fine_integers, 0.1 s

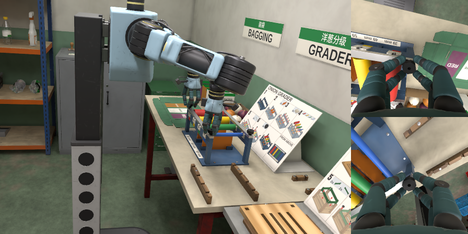R 365 -93 155, 0 0 -100, -53 -85 0, 13, tips 18 -15 131, 19 15 131, -19 15 131, -19 -15 131. L 361 228 156, 0 0 -100, -20 98 0, 13, tips 19 14 131, 19 -15 131, -19 -15 131, -19 15 131. Base. Camera -47 -1169 620, 22 91 -35, 97 -20 10
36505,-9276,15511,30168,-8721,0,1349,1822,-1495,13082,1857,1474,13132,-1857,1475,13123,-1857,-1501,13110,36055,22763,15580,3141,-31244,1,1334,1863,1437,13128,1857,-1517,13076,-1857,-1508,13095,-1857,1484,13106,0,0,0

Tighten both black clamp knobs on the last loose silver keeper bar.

36522,-9296,15494,29901,-9574,-13,594,1822,-1274,13078,1857,879,13130,-1857,981,13122,-1857,-1007,13109,36056,22777,15572,2238,-31311,7,595,1863,948,13126,1857,-1121,13075,-1857,-1050,13093,-1857,989,13105,-10,4,0
